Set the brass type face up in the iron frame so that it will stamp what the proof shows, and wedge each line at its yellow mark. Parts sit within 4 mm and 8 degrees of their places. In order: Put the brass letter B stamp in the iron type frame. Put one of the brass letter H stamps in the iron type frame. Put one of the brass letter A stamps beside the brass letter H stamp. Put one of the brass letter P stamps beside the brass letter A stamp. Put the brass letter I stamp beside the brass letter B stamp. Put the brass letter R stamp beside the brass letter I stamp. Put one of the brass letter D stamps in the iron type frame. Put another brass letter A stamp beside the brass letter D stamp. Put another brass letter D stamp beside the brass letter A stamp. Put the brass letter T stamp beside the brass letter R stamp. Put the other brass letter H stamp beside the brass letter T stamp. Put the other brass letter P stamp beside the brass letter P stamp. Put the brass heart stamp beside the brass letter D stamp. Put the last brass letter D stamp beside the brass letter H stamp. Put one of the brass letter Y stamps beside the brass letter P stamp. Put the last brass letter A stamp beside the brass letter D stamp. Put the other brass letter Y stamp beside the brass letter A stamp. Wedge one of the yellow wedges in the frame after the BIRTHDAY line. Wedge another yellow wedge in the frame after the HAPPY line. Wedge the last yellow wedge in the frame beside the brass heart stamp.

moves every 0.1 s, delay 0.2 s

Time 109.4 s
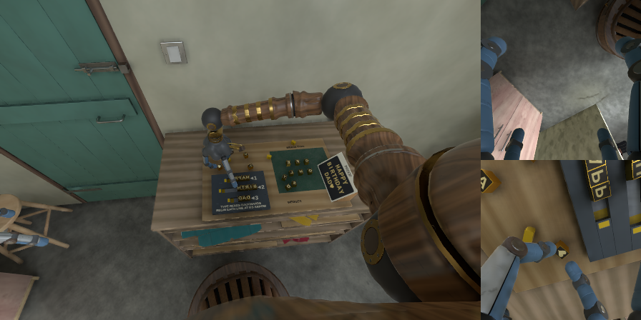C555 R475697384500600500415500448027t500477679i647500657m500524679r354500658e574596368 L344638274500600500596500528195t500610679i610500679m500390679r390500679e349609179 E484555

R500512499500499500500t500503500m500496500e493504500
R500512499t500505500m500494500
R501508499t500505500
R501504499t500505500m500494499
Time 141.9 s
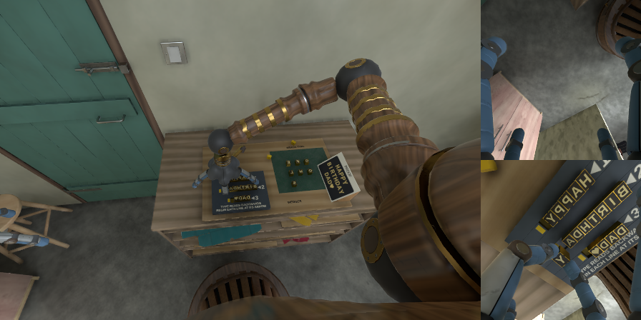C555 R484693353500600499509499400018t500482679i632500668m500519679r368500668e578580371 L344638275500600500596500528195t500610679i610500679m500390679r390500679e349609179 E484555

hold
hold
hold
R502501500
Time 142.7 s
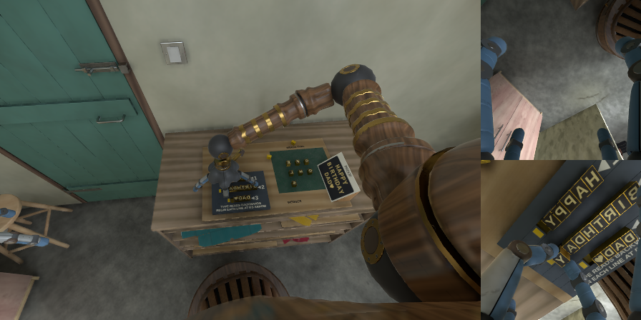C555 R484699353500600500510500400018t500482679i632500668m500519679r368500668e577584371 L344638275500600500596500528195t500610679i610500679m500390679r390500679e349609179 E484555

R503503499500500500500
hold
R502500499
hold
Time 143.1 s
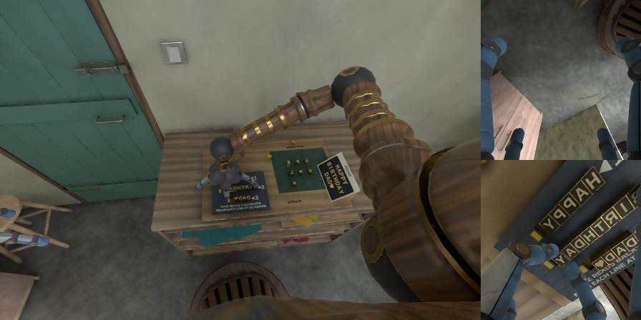C555 R485701353500600500511500401018t500482679i632500668m500519679r368500668e578585370 L344638275500600500596500528195t500610679i610500679m500390679r390500679e349609179 E484555

hold
R501500500t500503498m500496498
Rt500501499m500499499
R501499499t500499500m500501500
R501497499t500499500m500501500
R501492499t500498500m500502500e498492502
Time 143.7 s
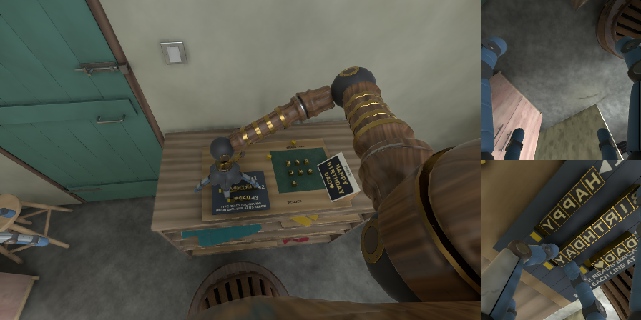C555 R485701353500600500511500401019t500481679i632500668m500520679r368500668e578585370 L344638275500600500596500528195t500610679i610500679m500390679r390500679e349609179 E484555

R501488500500502500500t500497500m500502500
R501491499500514500500t500496500i502500498m500503500r497500498
R501497499500528500500i508500494m500502500r492500494
R501500499500538500500i510500492r489500492
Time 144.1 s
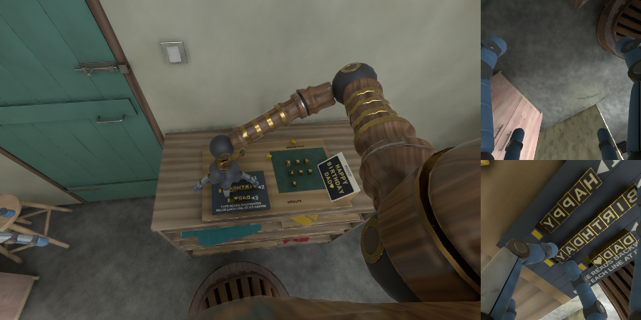C555 R485698353500600500509500400023t500479679i632500668m500522679r368500668e578582371 L344638275500600500596500528195t500610679i610500679m500390679r390500679e349609179 E484555

R502500500500543500500i510500492r490500492e509520494
R501500500500540500500i507500495r493500494
R502499500500534500500i504500497
R506495504500525500500i502500498
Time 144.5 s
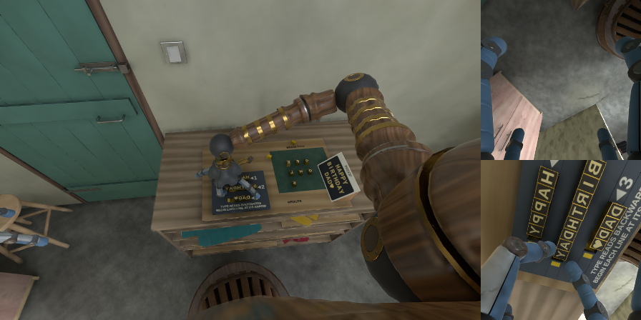C555 R485697353500600500457500410027t500476679i641500661m500524679r358500661e581590369 L344638275500600500596500528195t500610679i610500679m500390679r390500679e349609179 E484555

R512491509501517500500i501500499r498500499
R521490517501516500500
R529492525500517500500
R534495530500518500500e533495489
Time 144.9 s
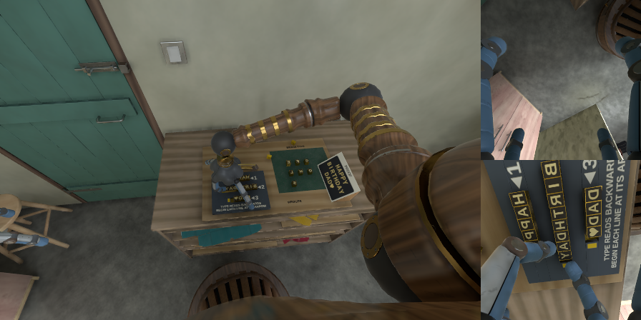C555 R488695355500600500424500435027t500476679i645500658m500524679r355500658e587594366 L344638275500600500596500528195t500610679i610500679m500390679r390500679e349609179 E484555

R537497532500519500500e532494488
R537498532500519500500e531495487
R537499532500518500500e527497487
R538499533500518500500e526498486
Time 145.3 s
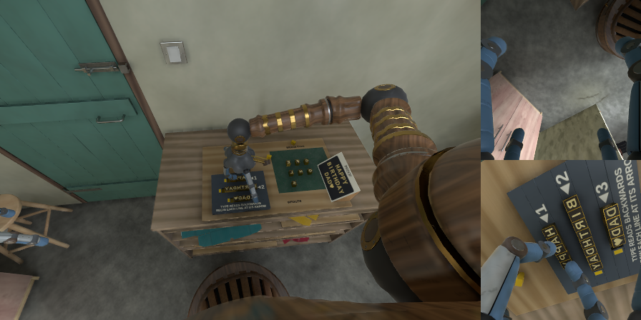C555 R501693368500600500409500458027t500476679i646500657m500524679r354500657e601592361 L344638275500600500596500528195t500610679i610500679m500390679r390500679e348609179 E484555

R538500533501519500500e524499486
R538501532501519500500e520501487
R537502532500519500500e518501488
R535504531500519500500e513503490
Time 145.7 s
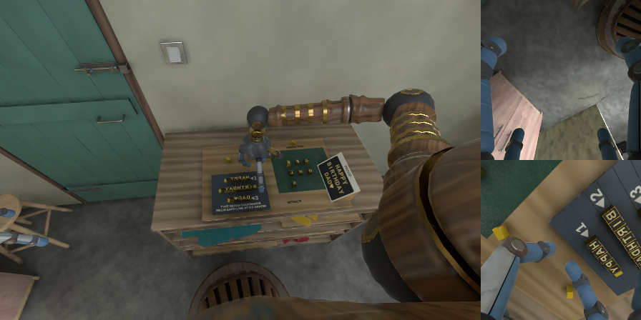C555 R518693383500600500401500486027t500476679i646500657m500524679r354500657e613591355 L344638275500600500596500528195t500610679i610500679m500390679r390500679e349609179 E484555

R531506527501518500500e509504492
R523509520501516500500
R515510512501513500500
R508507505500507499500
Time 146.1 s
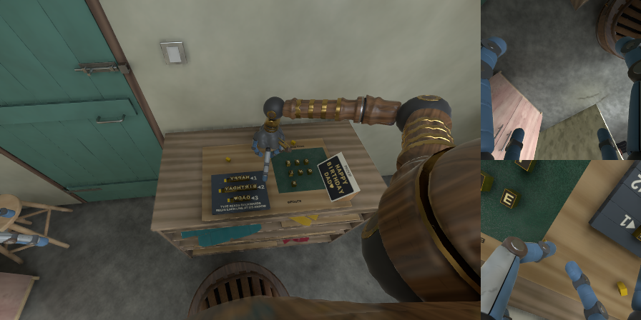C555 R532695396500600500401500515027t500476679i646500657m500524679r354500657e620592349 L344638275500600500596500528195t500610679i610500679m500390679r390500679e348609179 E484555

R502502501500502499500
hold
hold
R501506499501502500500
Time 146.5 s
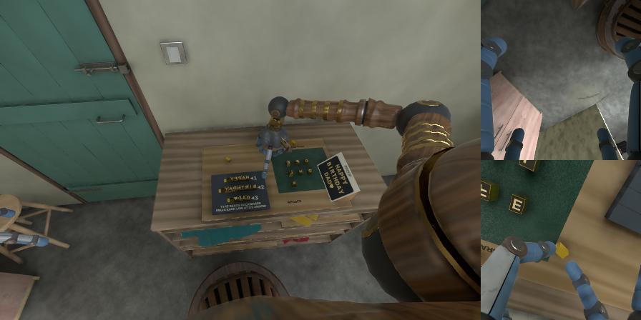C555 R536698400500600499404500528027t500476679i646500657m500524679r354500657e621595348 L344638274500600500596500528195t500610679i610500679m500390679r390500679e348609179 E484555

R501512499501504500500t500503500m500497500
R501512499t500506500m500494500
R500509499
R500505499t500506500m500494500
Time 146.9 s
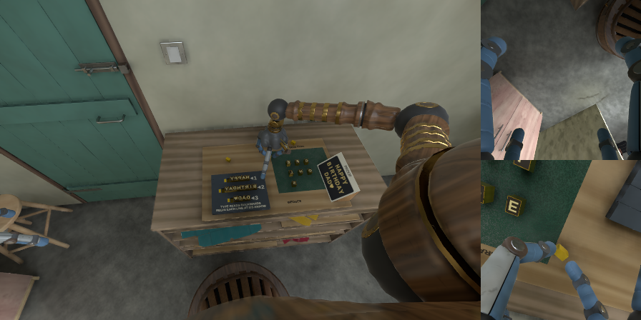C555 R536701400501600500405500531027t500477679i646500657m500523679r354500657e620597348 L344638275500600500596500528195t500610679i610500679m500390679r390500679e348609179 E484555

Rt500502499m500497498
Rt500503497i495500504m500494496r503500502
Rt500503497i493500506r505500504
R501499499t500506498i492500506m500493497r506500505
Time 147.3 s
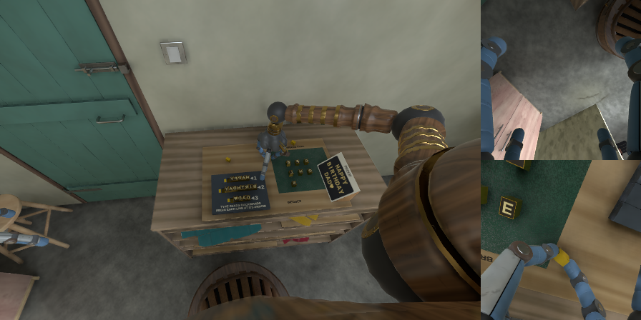C555 R536703400501600500405500531018t500482680i646500657m500520680r354500657e620598348 L344638275500600500596500528195t500610679i610500679m500390679r390500679e348609179 E484555

R501495499i493500506r508500506
R500489499500501500500i493500505r508500506
R496481495500505500500i494500504r507500505
R490475490500510501500e501491503
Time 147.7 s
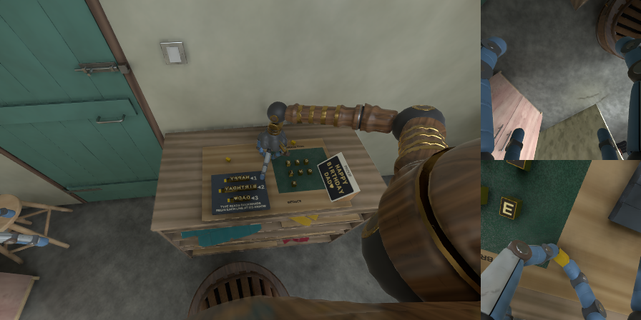C555 R536703400501600500405500531018t500482679i638500664m500519679r360500663e620598348 L344638274500600500596500528195t500610679i610500679m500390679r390500679e348609179 E484555

R482476483500515501500t500504498i498500502m500492497r503500502e497493505
R475480477500517500500
R469487473500517500500
R466493471499517500500
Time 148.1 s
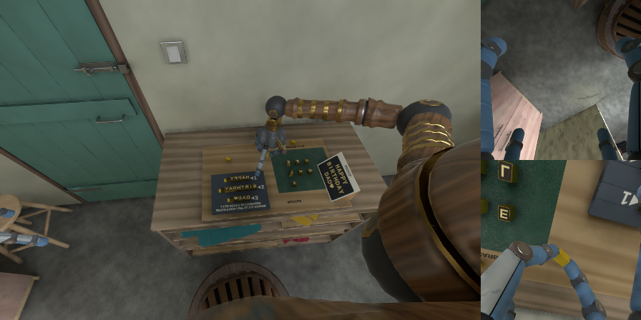C555 R533694397500600501409500541018t500482680i632500668m500520680r366500667e621594348 L344638274500600500596500528195t500610679i610500679m500390679r390500679e348609179 E484555

R465496470499518500500i501500499r501500501
R466499470500518500500e478514509
R466500470500517500500e477514509
R467500470500517500500i499500500e474517508
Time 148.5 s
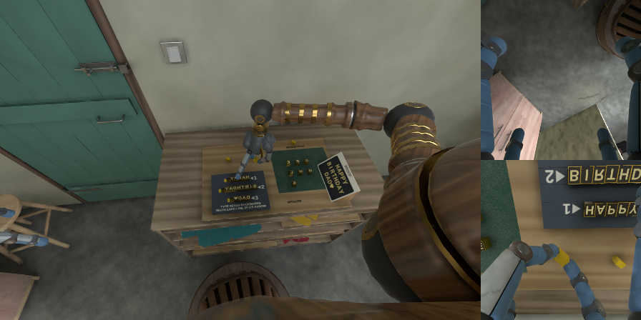C555 R517689384500600500426500567018t500482680i632500669m500519680r368500668e614600351 L344638275500600500596500528195t500610679i610500679m500390679r390500679e348609179 E484555

R467500469499517501500e474519506
R466499470499517501500
R466500470500518501500
R467502470500518500500
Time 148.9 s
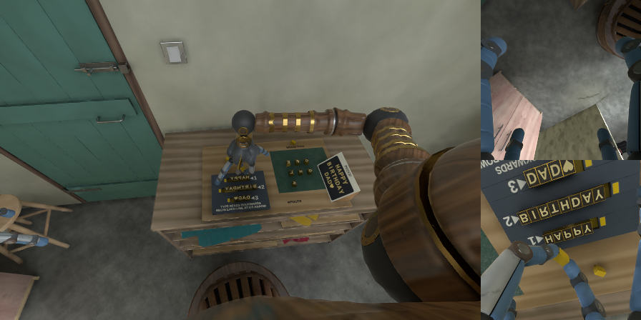C555 R502689370501600500446500584018t500482680i632500668m500519680r368500669e604607355 L344638275500600500596500528195t500610679i610500679m500390679r390500679e348609179 E484555

R469504472500517500500e469520502
R472505476500517501500e472518500
R480507481500515501500
R488510487500512500500
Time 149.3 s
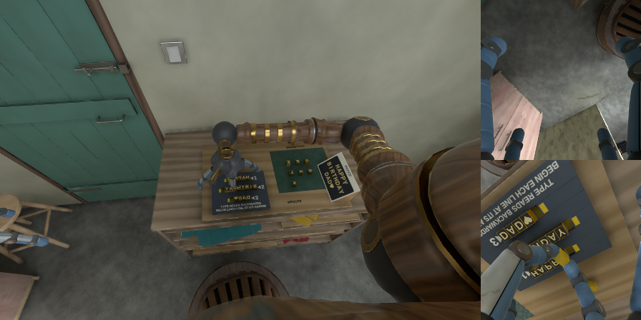C555 R488690359501600500468500595017t500482680i632500668m500519680r368500669e590616356 L344638275500600500596500528195t500610679i610500679m500390679r390500679e348609179 E484555

R495513494500507500500
R499515498
R502510500
hold
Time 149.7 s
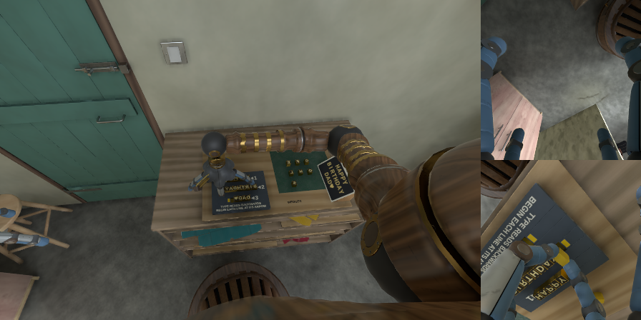C555 R480695352501600500490500599017t500482680i632500668m500519680r368500669e584623354 L344638275500600500596500528195t500610679i610500679m500390679r390500679e349609179 E484555

hold
hold
R502501499
R504503499500501501500
R504504500
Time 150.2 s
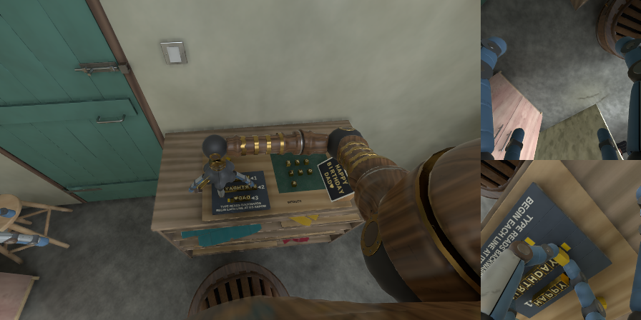C555 R480697352501600500490500599017t500482680i632500668m500519680r368500669e584624353 L344638275500600500596500528195t500610679i610500679m500390679r390500679e349609179 E484555

R503505500
hold
hold
hold
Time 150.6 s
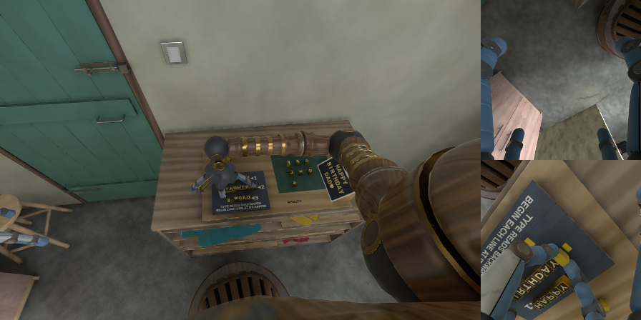C555 R481699352500600500490500600017t500482680i632500668m500519680r368500669e585625352 L344638275500600500596500528195t500610679i610500679m500390679r390500679e349609179 E484555

R501500499t500502499m500496498
Rt500501500m500499500
Rt500499500m500501500
R501498499t500498500m500502500
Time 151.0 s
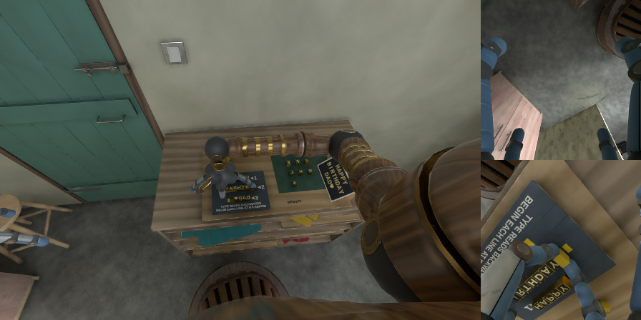C555 R481700352500600500490500600018t500482680i632500668m500519680r368500669e585626352 L344638275500600500596500528195t500610679i610500679m500390679r390500679e349609179 E484555

R501491499t500497499m500502499
R501485500t500504498i514500490m500494497r486500489e498492506
R501488500t500507497i510500493m500491496r490500493
R501493501t500507498i503500498r496500497
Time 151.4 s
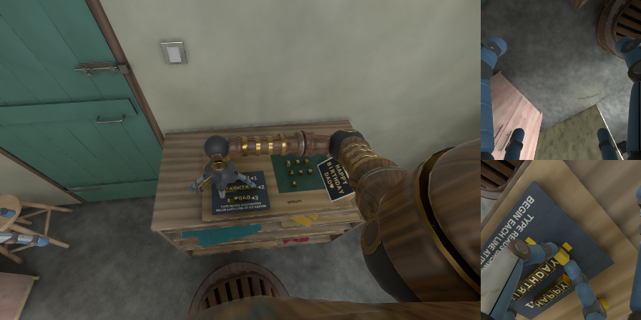C555 R481698352500600500490500600022t500480680i632500668m500521680r368500669e585625352 L344638275500600500596500528195t500610679i610500679m500390679r390500679e349609179 E484555

Rt500503501i505500495m500497501r494500495
Rt500502502m500498502
Rt500503501i506500495m500498502r494500495
Rt500505500m500495500
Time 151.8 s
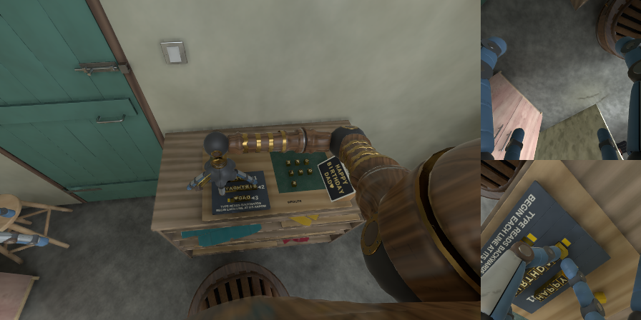C555 R481695352500600500490500600008t500486678i641500661m500514678r358500661e585623354 L344638275500600500596500528195t500610679i610500679m500390679r390500679e349609179 E484555

Rt500506500m500494500
Rt500505500m500494500
Rt500502499i499500501m500496498r501500500
R501502499t500505497i494500505m500493496r503500503
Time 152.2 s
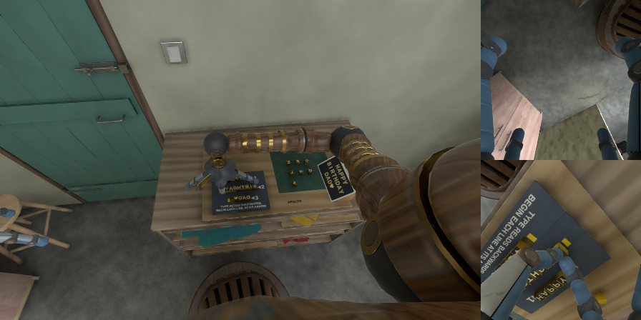C555 R481695352500600500490500600000t500492679i646500657m500510680r354500658e585623354 L344638275500600500596500528195t500610679i610500679m500390679r390500679e349609179 E484555

R501505499t500505498i493500506r504500503
R502506499t500505498i492500506m500493497r508500506
R502506500i493500506
R501507500i494500505r508500506
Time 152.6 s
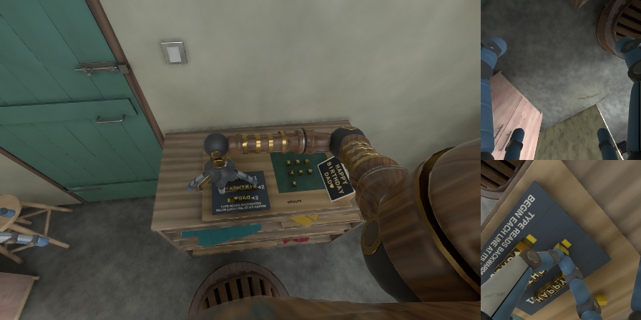C555 R481696352500600500490500600000t500493679i641500662m500508679r357500660e585623354 L344638275500600500596500528195t500610679i610500679m500390679r390500679e349609179 E484555

R501509500i495500504
R502511500i500500499m500494497r504500503
R502512499i502500498
R502512499i501500499
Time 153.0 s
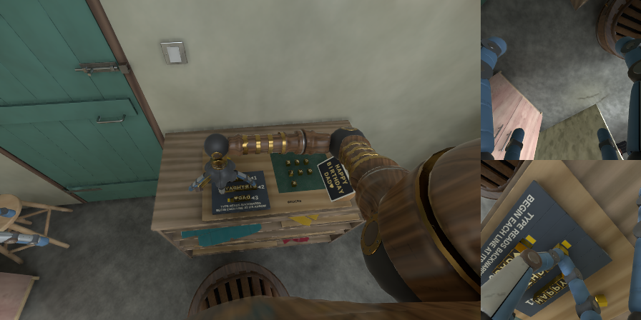C555 R481697353500600500490500600000t500493679i635500667m500507679r365500666e585624354 L344638275500600500596500528195t500610679i610500679m500390679r390500679e348609180 E484555

R501512499i497500502r501500501
hold
R502511499500500499500r501500501
hold
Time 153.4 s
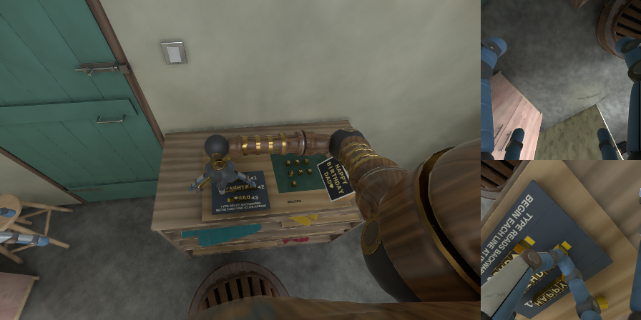C555 R481698353499600500490500600000t500493679i634500667m500507679r367500668e585625353 L344638275500600500596500528195t500610679i610500679m500390679r390500679e348609180 E484555

hold
R502507499t500502499i501500499m500496498r499500499
R502503499t500495500i506500496m500504500r494500495
R502500499t500485501i512500491m500513500r488500491
R501498499t500482502i512500491m500515500r487500490
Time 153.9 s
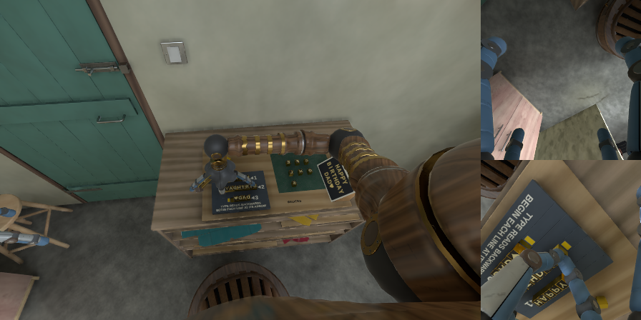C555 R481698353500600500490500600000t500493679i632500668m500507679r368500668e585625354 L344638275500600500596500528195t500610679i610500679m500390679r390500679e348609180 E484555

R501497498t500486500i509500493m500513500
R501497498t500495499
Rt500500499
R501501500
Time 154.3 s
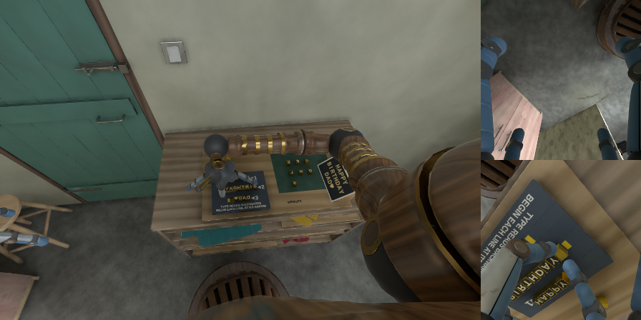C555 R481697352500600500490500600024t500476680i645500659m500520678r355500659e585624353 L344638275500600500596500528195t500610679i610500679m500390679r390500679e349609179 E484555

R501504500t500501500
R501507500t500503500m500498501
R501508499t500506500m500496501e499500500
R502507499
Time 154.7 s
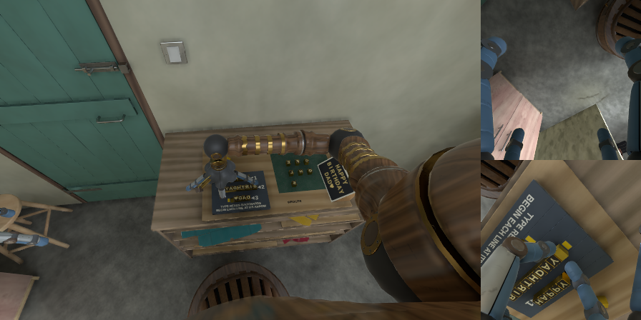C555 R481698352501600500490500600027t500476679i645500658m500523678r354500658e585625353 L344638275500600500596500528195t500610679i610500679m500390679r390500679e349609179 E484555

R502504499t500506500m500494500
Rt500500499m500494499
Rt500503498i499500500m500496498r501500501
Ri498500501r502500502
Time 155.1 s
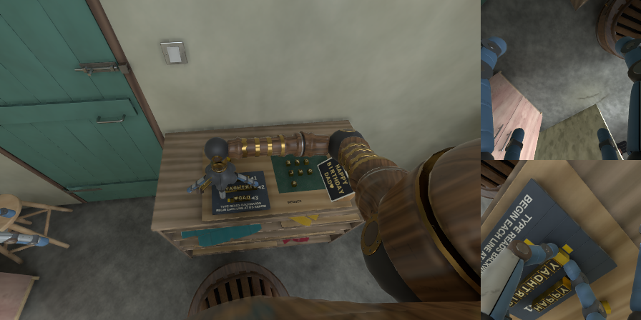C555 R481701352501600500490500600019t500481680i645500658m500520680r354500658e585625352 L344638275500600500596500528195t500610679i610500679m500390679r390500679e349609179 E484555

Ri498500502r503500503
R501499499r503500503
R501498499
Ri501500499r502500502
